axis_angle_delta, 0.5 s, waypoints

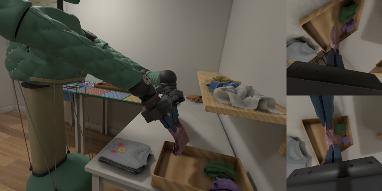R 888 -319 959, 63 18 -76, 78 -4 63, 3. L 888 -241 961, 35 -58 -74, 68 -39 63, 3. Base. Camera 931 -849 1213, -29 92 -25, 94 32 8

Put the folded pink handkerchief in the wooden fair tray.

right position: 3.7 -5.9 -0.8; rotation: -0.68 -0.40 -0.61 0.4; gripper: 0.2
left position: 3.5 -5.6 -1.1; rotation: 0.86 -0.15 0.50 0.5; gripper: 0.0
base: 0.0 0.0 0.0
